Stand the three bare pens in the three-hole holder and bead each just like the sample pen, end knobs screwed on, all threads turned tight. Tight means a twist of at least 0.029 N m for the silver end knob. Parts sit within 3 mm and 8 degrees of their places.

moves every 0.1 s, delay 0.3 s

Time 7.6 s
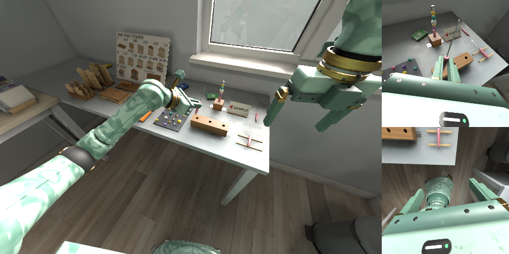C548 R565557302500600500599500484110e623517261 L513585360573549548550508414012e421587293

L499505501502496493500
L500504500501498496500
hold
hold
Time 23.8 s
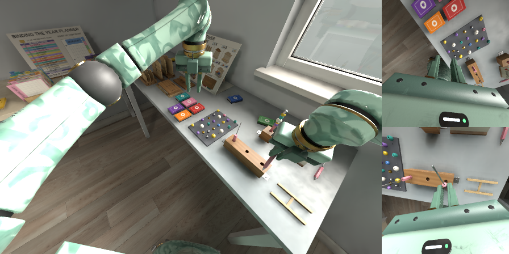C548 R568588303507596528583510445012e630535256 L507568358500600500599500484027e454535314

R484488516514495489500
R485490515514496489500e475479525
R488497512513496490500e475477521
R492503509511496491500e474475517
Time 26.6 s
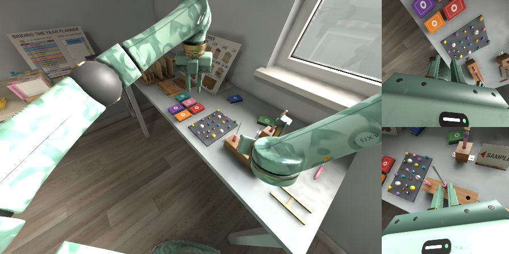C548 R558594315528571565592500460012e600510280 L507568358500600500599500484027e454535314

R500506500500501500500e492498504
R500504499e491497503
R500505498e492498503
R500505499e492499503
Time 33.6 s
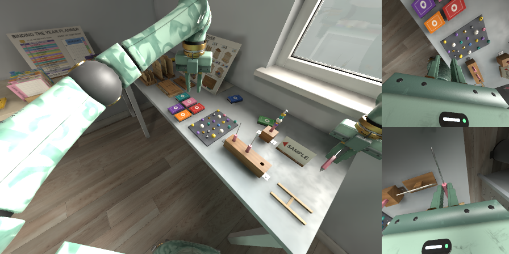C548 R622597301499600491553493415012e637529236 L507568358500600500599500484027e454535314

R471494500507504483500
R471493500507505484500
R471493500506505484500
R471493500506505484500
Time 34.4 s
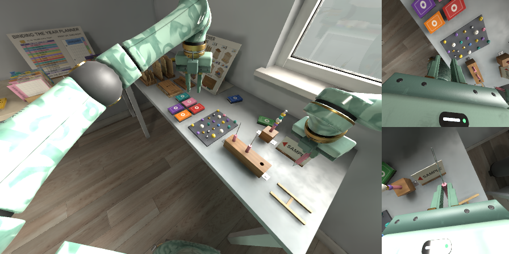C548 R598589302548587507535489407012e627519257 L507568358500600500599500484027e454535314

R470491499507504483500
R470491499507504483500
R470492499507505484500e436492526
R472494499507505484500e433493520
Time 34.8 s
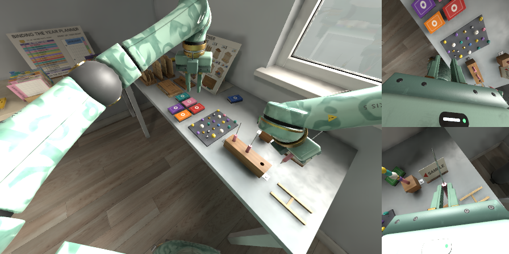C548 R585586302568572511525491404012e608512275 L507568358500600500599500484027e454535313

R478499499506504484500e439499515
R485504499506504486500e452509511
R493507499505503490500e468510507
R498507499503502494500
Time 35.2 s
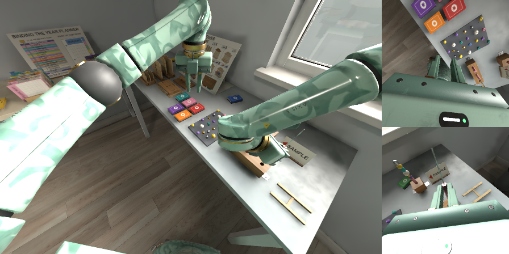C548 R572583302585551512516496401012e580508287 L507568358500600500599500484027e454535314

R500504499501501497500
hold
hold
hold
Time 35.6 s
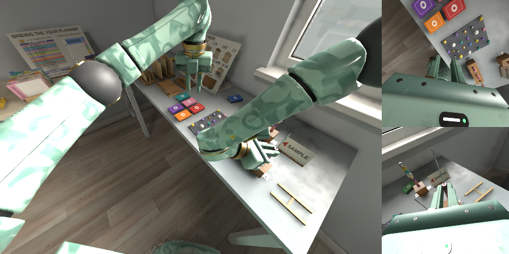C548 R568585302593535510511500401012e565511291 L507568358500600500599500484027e454535313

hold
hold
R500500499
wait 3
R500501499500500499500
R500503499
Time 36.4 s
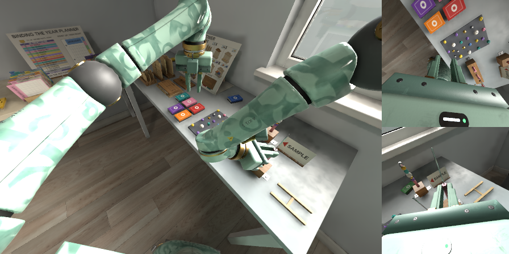C548 R568586302593535510511500401012e564512291 L507568358500600500599500484027e454535314

R500505499501501500500
R499505499501501500500
R499505499
R500505499
R500505499
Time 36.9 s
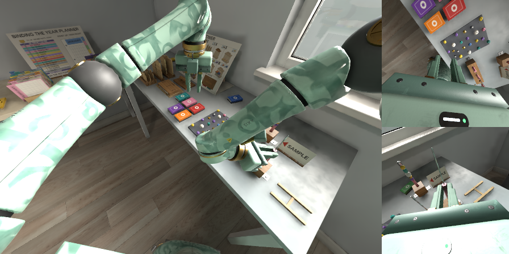C548 R568588302594534510510500401012e564514292 L507568358500600500599500484027e454535314

R500505499
R500505499
R500505499
R500505500
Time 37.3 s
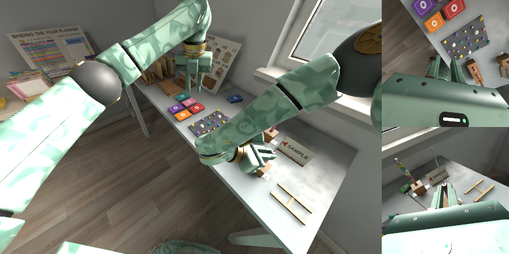C548 R568590302594534510510500401012e563516293 L507568358500600500599500484027e454535314

R500505500
R500505500
R500505499
R500505499
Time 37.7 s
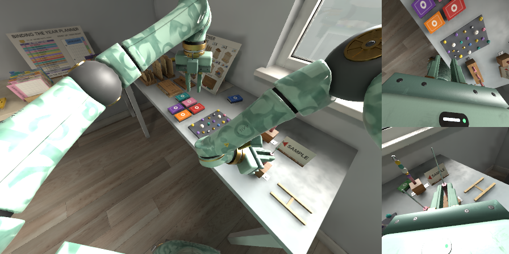C548 R568592302594534510510500401012e563518293 L507568358500600500599500484027e454535314

R500506499
R500499499
R501496500
hold
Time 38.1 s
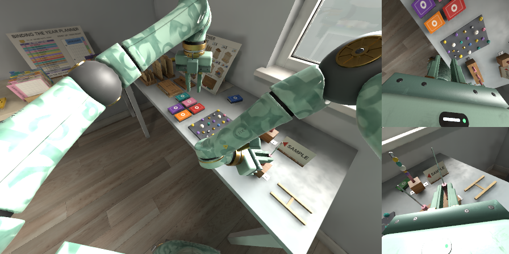C548 R568594302594534510510500401012e563520294 L507568358500600500599500484027e454535314

hold
hold
hold
R500493499
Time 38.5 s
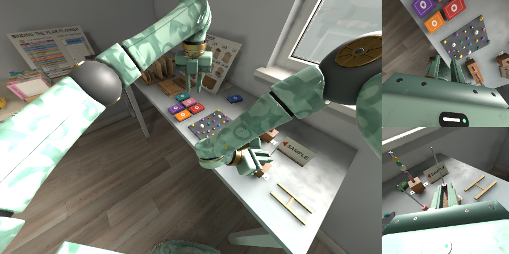C548 R568594302594534510510500401012e563519293 L507568358500600500599500484027e454535314

R500486499
R500485499
R500487499
R500492500500501499500
hold
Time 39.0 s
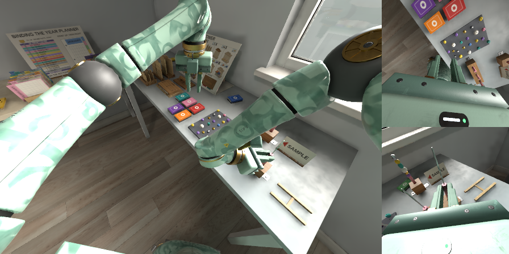C548 R568591302593534510510501401012e563515292 L507568358500600500599500484027e454535314

hold
hold
R500501499
R500503499
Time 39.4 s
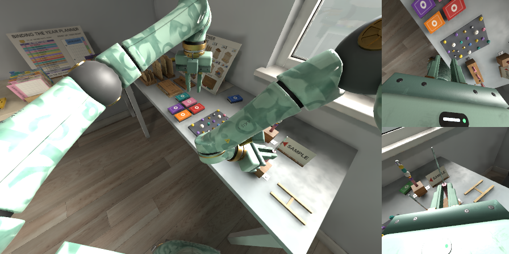C548 R568588302594533509509500400012e563514292 L507568358500600500599500484027e454535314

R499505499
R499505499
R500505500
R500505500501500501500
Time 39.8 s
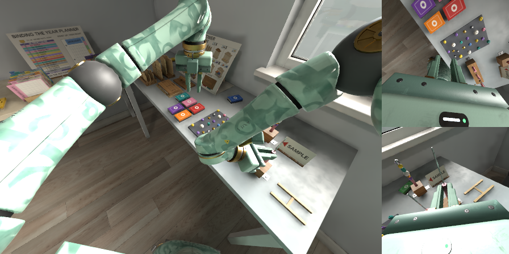C548 R568590301594533509509500400012e562515292 L507568358500600500599500484027e454535314

R500505499
R500505499
R500505500
R499505500
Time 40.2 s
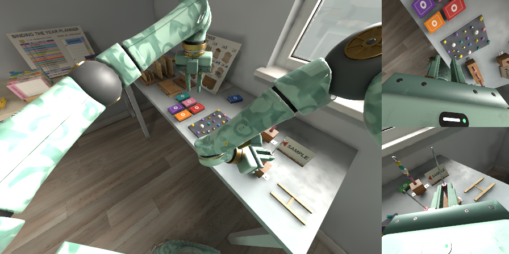C548 R568592301594534509509501400012e562517293 L507568358500600500599500484027e454535314

R500505499
R500505499
R500505499
R500505499
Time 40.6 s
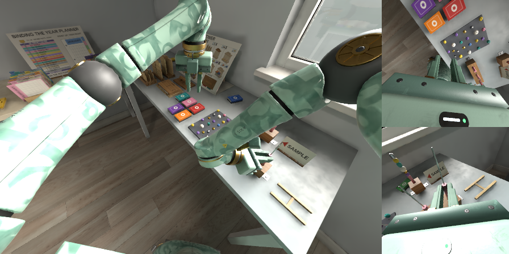C548 R568594302594534509509501400012e562519293 L507568358500600500599500484027e454535314

R500505500
R500505500
R500506499
R500506499
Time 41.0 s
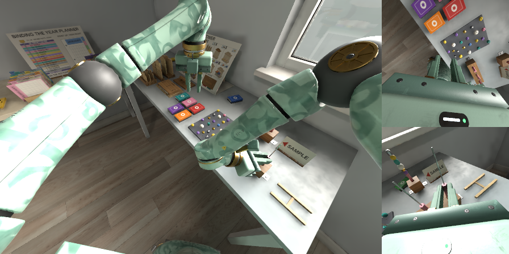C548 R568597301594534509509501400012e562521294 L507568358500600500599500484027e454535314

R500505500
R500505500
R500505499
R500504499
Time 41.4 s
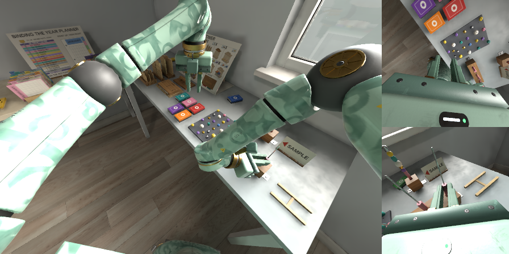C548 R568600302594534509509501400012e561524294 L507568358500600500599500484027e454535314

hold
R500500500500500501500
R501500500499500501500
hold
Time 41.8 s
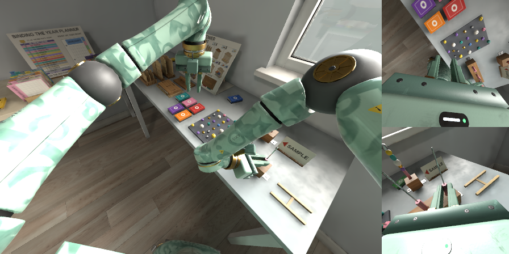C548 R568601302594533509509502400012e561525295 L507568358500600500599500484027e454535314

hold
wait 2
R500500499500500500512
hold
hold
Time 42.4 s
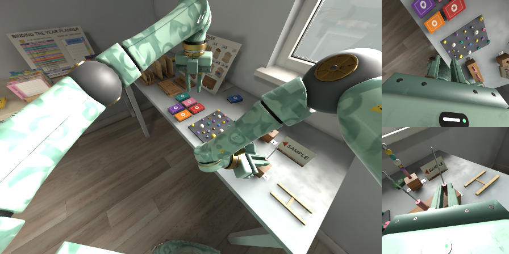C548 R568600302594533509509501400012e561524295 L507568358500600500599500484027e454535314

hold
R497498499500500500503
R486494498499500501500
R477489498498499502500
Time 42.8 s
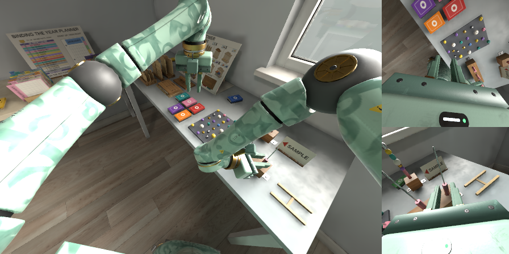C548 R568601301594533509509501400024e561525294 L507568358500600500599500484027e454535314

R480486498494495506500
R489485499490492510500
R496485500489492512500
R500486500489492512500
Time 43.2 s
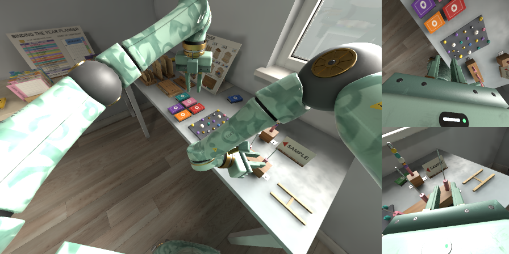C548 R561597301593536510511499401027e557523294 L507568358500600500599500484027e454535314

R501487500489491512500
R501487500489491512500
R501487500489490511500
R501488501490489511500e533489489
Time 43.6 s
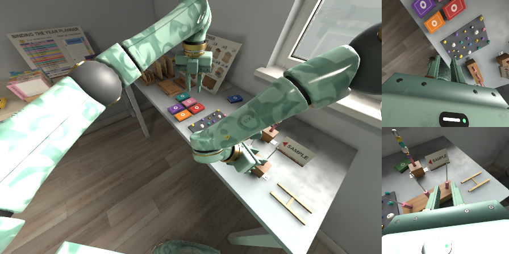C548 R560591301581556514527484405027e569512291 L507568358500600500599500484027e454535314

R501489501491488511500e534492488
R501489500491488510500
R500490500492487510500
R499490500492487510500
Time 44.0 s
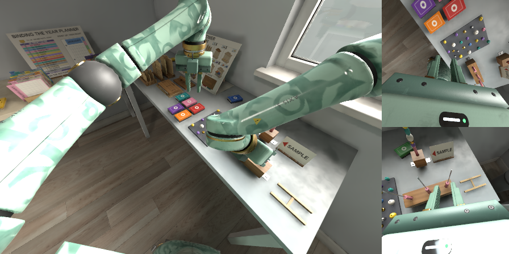C548 R560585302568572517546477414027e584506286 L507568358500600500599500484027e454535314

R500489500492487511500
R500489499492487511500
R500489500492487510500
R500490500492487510500
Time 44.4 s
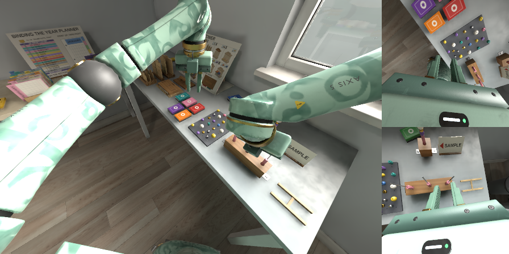C548 R560581302552583519566476429027e596503279 L507568358500600500599500484027e454535314

R500490499492487510500
R500489499492487511500
R500489499492487511500
R500489499492488510500
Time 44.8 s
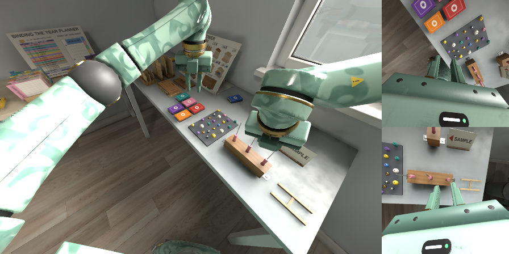C548 R560576302534592517582480446027e608504271 L507568358500600500599500484027e454535314

R500489498491488510500
R500489498491487510500
R501490498492488510500
R502491499493489509500
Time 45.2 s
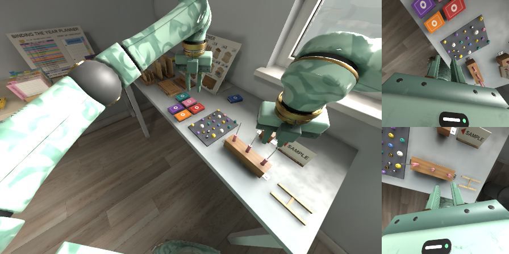C548 R560572302518598511592487463027e614505265 L507568358500600500599500484027e454535314

R502494499495492507500
R501497499497495504500
hold
R500499499499499500500
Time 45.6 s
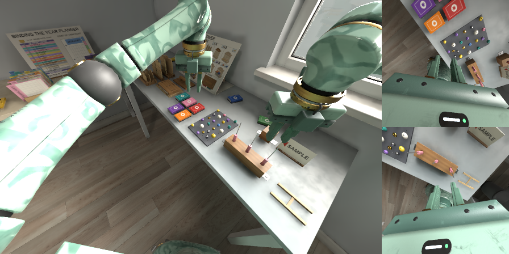C548 R561568301502600502598498481027e620508261 L507568358500600500599500484027e454535314

hold
R500500499500500500500
B500500499
B500500491
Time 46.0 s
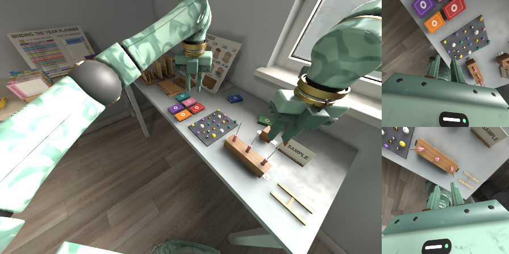C548 R561568301500600499599500484027e621509260 L507568358500600500599500484027e454535314

B500500478
B500501464
B500501451
B500501441
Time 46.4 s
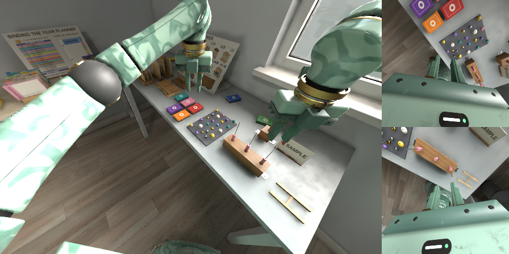C548 R561568301500600500599500484027e621509261 L507568358500600500599500484027e453535313

B499501434
B499501428
B500501427
B500501429
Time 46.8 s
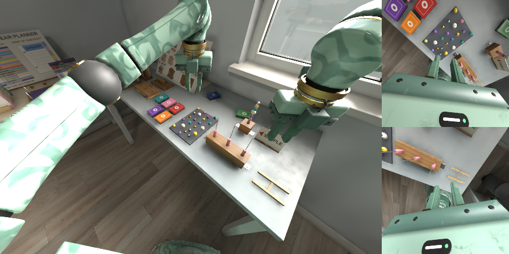C548 R561568301500600500599500484027e619509263 L507568357500600500599500484027e451535312

B500500435
B500500444
B500501455
B500501468
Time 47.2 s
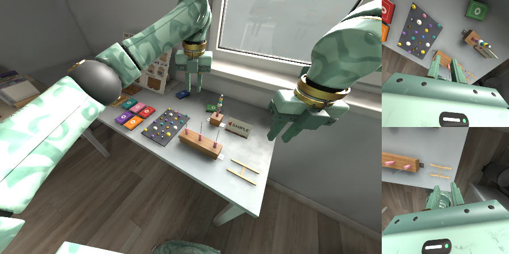C548 R561568301500600500599500484027e619509262 L507568357500600500599500484027e451535312

B500500482
hold
hold
hold
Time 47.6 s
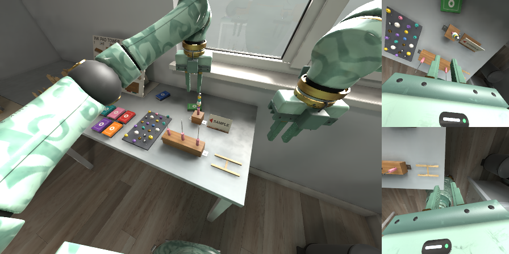C548 R561568301500600500599500484027e621509260 L507568358500600500599500484027e454535314

L489506500
L478512500
L467519501
L460523501
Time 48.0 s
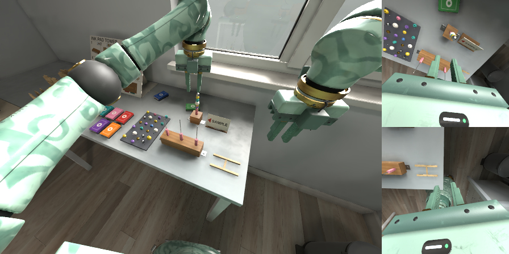C548 R561568301500600500599500484027e621509260 L507568358500600500599500484027e454535314

L457524501
L457524501500500500497e464524494
L457525501e467525492
L457525501
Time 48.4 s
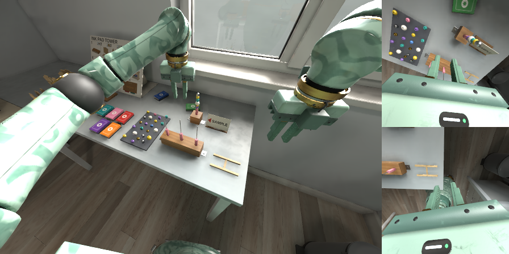C548 R561568301500600500599500484027e621509260 L492577358500600500599500484027e440542314

L457525501
L457525502
L457525502
L458525501500500500497e477520485
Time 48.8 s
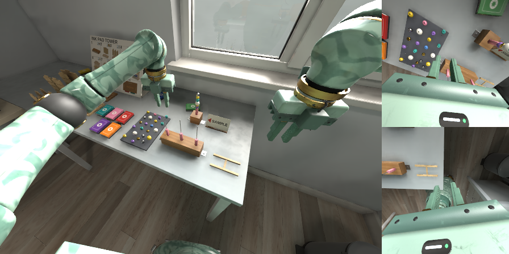C548 R561568301500600500599500484027e621509260 L471589359500600500599500484024e421554310

L464527501
L472528501
L483523500
L492517500
